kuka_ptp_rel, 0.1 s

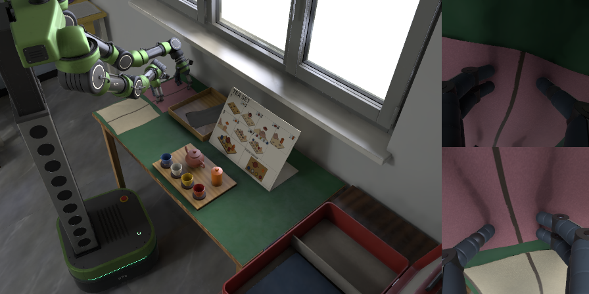R joints -49 44 33 34 -51 122, 480 319 20, 0 0 -100, 4 -100 0, 52, tips 0 -35 146, 12 34 147, -12 34 147. L joints 20 36 49 40 -85 88, 660 357 20, -1 0 -100, 37 -93 0, 52, tips 0 35 146, 12 -34 146, -12 -34 146. Torso joints 595. Base. Camera -21 -1434 1338, 33 64 -69, 89 -46 0

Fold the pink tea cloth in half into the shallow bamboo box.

R: PTP_REL {A1 0.06, A2 0.18, A3 -0.58, A4 0.20, A5 0.30, A6 -0.34}
R: GRIP(52.2)
L: PTP_REL {A1 -0.02, A2 0.29, A3 -0.90, A4 0.04, A5 0.48, A6 -0.38}
L: GRIP(52.2)
